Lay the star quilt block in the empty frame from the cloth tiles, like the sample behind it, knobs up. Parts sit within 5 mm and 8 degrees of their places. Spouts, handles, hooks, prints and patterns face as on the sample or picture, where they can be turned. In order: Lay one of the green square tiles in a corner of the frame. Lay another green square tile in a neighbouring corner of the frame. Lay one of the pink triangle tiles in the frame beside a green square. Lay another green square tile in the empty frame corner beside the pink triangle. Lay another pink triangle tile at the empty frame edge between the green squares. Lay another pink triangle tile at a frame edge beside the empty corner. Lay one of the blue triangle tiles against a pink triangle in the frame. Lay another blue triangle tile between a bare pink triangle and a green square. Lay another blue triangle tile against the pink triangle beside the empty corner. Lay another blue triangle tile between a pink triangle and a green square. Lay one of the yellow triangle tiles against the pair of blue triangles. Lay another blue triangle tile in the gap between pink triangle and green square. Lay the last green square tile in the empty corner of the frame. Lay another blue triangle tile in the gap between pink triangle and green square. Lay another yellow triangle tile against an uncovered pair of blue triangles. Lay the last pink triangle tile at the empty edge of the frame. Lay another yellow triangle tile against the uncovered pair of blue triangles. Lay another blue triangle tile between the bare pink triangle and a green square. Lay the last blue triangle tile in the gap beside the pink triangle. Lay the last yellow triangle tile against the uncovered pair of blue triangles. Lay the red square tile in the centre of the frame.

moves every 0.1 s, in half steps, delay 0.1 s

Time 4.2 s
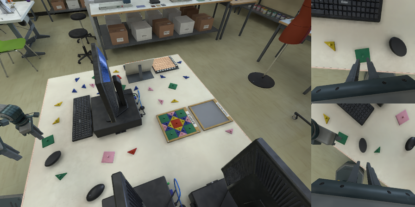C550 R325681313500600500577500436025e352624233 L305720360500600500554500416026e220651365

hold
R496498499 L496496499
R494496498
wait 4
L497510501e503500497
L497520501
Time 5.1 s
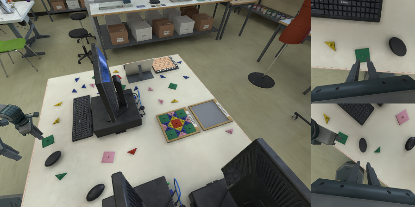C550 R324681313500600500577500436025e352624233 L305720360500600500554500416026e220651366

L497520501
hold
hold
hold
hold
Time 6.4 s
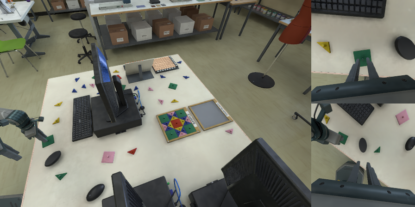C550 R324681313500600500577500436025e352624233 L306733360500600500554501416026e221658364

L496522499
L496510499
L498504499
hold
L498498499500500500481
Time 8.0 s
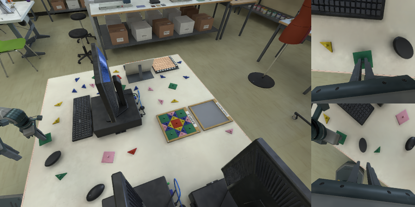C550 R324681313500600500577500436025e352624233 L305723360500600501554501416011e220650366

L486386486
L480390480
L471406470
L464428461e479458511
L470456467e486474508
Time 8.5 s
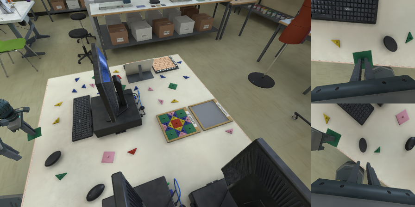C550 R324681312500600500577500436025e352624233 L302700356500600501554501416011e217639368

hold
hold
hold
hold
hold
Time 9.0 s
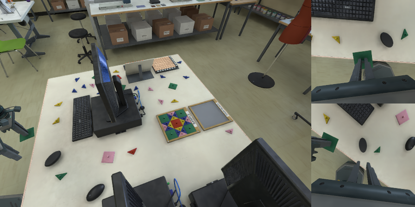C550 R324681313500600500577500436025e352624233 L299697353499600501554501416011e216637368

B500501500
B501503499
B502506498
R497498501 B504509497
B505513496
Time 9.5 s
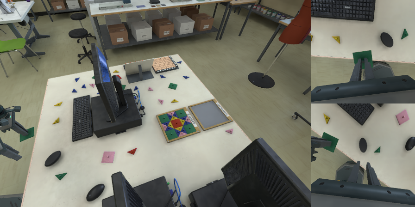C550 R324681313500600500577500436025e351624234 L299697354499600501553501415011e215637370

B506517494
B507520493
B509522493
B510525492
B511529491
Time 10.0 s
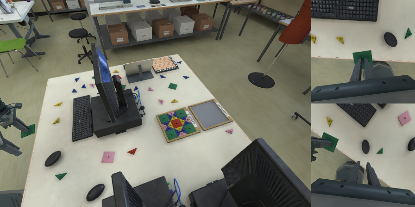C550 R320681320500600500575500434025e345624241 L296697361500600501552501414011e213637380

B512532489
B513535488
B514538488
B515541487
B517543486
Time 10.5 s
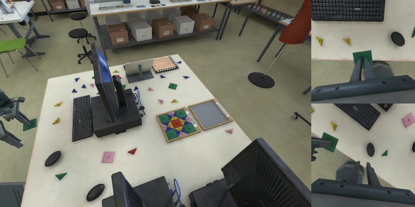C550 R315681332500600500572500431025e336624252 L292697374500600501548501412011e210637397

B518545485
B519548484
B519551483
B520553482
B521555482
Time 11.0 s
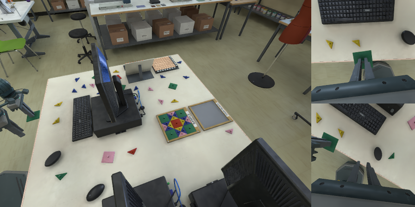C550 R308681348500600500568500427025e324624268 L288697392500600501542501409011e207637420

B522557482
B523559481
B524561480
B525563479
B525565478
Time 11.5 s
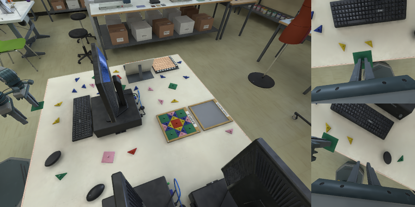C550 R300681370500600500563500422025e310624289 L284697414500600501536501407011e205637449

B525566478
B526567478
B527568478
B528569477
B528570477
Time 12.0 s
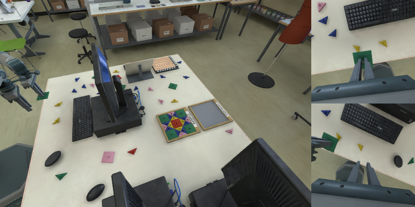C550 R294681394500600500556500417025e297624313 L281697440500600501528501404011e206637482

B528571476
B528572476
B528572476
B528572477
B528573476
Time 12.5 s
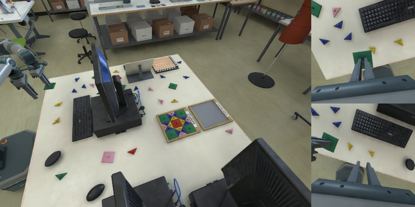C550 R289681422500600500549500413025e285624340 L281697468500600501519501402011e209637516

B528573476
B528572476
B528572477
B528571476
B528571476
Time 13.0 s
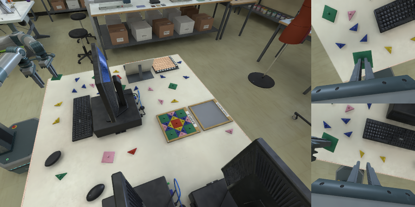C550 R287681449500600500541500409025e275624369 L282697497500600501511501401011e215637551

B528570477
B527569477
B527568477
B526567478
B526566479
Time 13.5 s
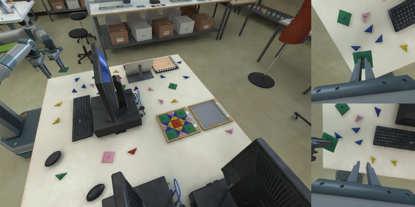C550 R287681476500600500532500405025e269624396 L287697523500600501502501400011e225637583

B525564479
B524563479
B523561480
B523559481
B523557481
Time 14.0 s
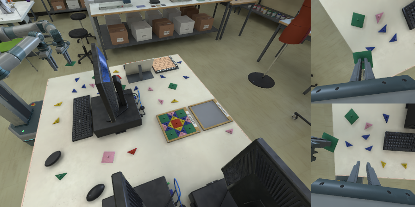C550 R289681500500600500525500403025e265624422 L292697547500600501494501400011e235637611

B522555481
B520553482
B519551484
B518548485
B518545485
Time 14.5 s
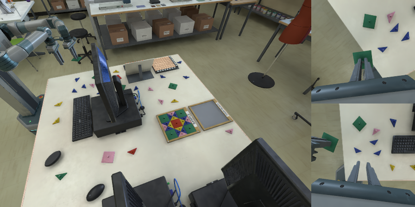C550 R292681520500600500519500402025e263624443 L299697567500600501488501401011e245637634

B517543485
B515541486
B514538488
B513534489
B512531490
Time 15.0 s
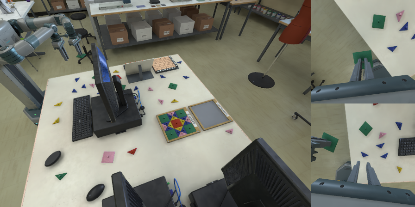C550 R296681536500600500514500401025e263624459 L305697582500600501483501402011e254637651

B511528491
B510526491
B508523492
B507519494
B506515495
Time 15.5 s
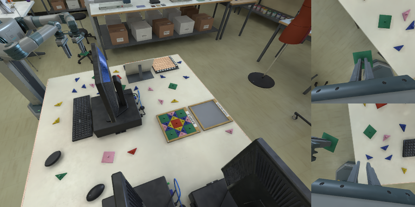C550 R299681545500600500510500401025e263624469 L309697592500600501479501402011e260637661

B505513496
L498498499 B503510497
B502506498
hold
B502502499
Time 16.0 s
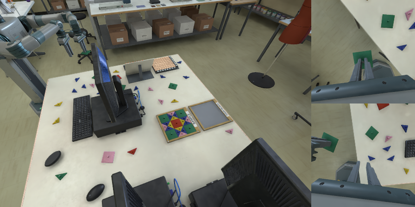C550 R299681549500600500509500400025e263624473 L310697595500600501478501402011e262637665

B505505496
B511509493
B516514490
B520518488
B524522485
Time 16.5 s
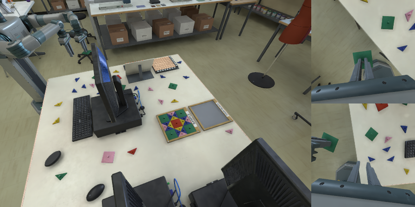C550 R303681550500600500507500400025e266624476 L315697596500600501476501403011e271637667

B529525482
B533529479
B537532477
B540535475
B544537473
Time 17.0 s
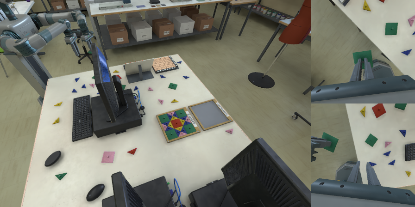C550 R317681554500600500499500400025e274624484 L332697600500600501469501405011e294637674

B547540471
B550542470
B551544468
B553546467
B555547466
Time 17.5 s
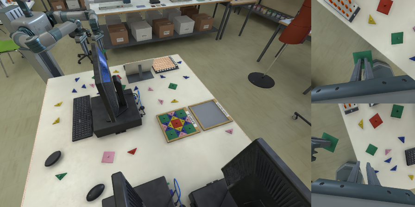C550 R338681559500600500488500401025e287624494 L358697602500600501458501409011e329637681

B556547465
B557548465
B557548465
B557548465
B556547465
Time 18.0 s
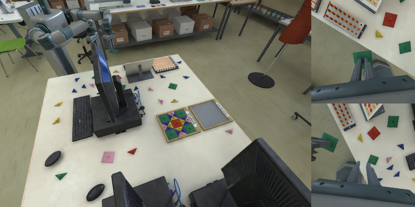C550 R362681562500600500475500403025e304624504 L388697602500600501447501415011e370637684

B555547466
B553545467
B551544468
B549542470
B546540472
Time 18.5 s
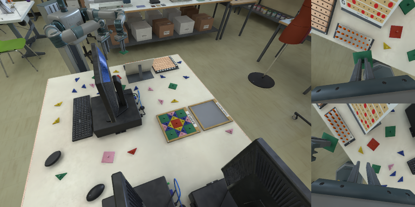C550 R385681562500600500464500407025e320624511 L416697598500600501437501423011e408637682

B543537473
B540534475
B536531477
B532528480
B528525482
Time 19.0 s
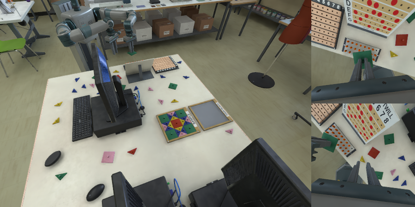C550 R403681559500600500455500411025e332624515 L437697593500600501430501429011e435637677

B524521485
B519517488
B514512491
B510508494
B505504497
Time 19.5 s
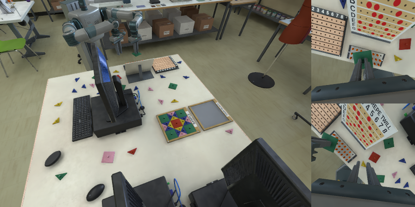C550 R412681558500600500451500413025e338624516 L447697589500600500426501432011e448637674

hold
hold
hold
hold
hold
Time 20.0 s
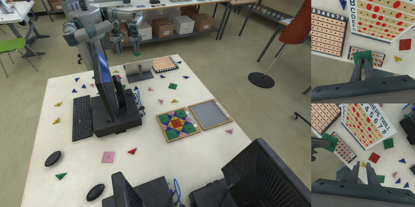C550 R412681557500600500451500413025e338624516 L447696589501600501426501432011e448637674

hold
hold
R494498498
R478500474499498497500
R458506446497496497500
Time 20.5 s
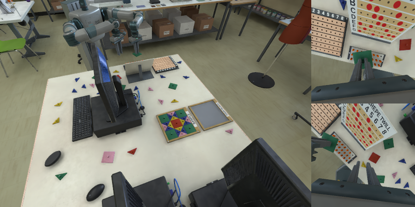C550 R412681557500600500451500413025e337624516 L448697589501600501426501432011e448637674

R444518417498494495500
R441532396498492495500
R451550385496492494500
R467562383496492494500e421538470
R487574386496494494500e446544480
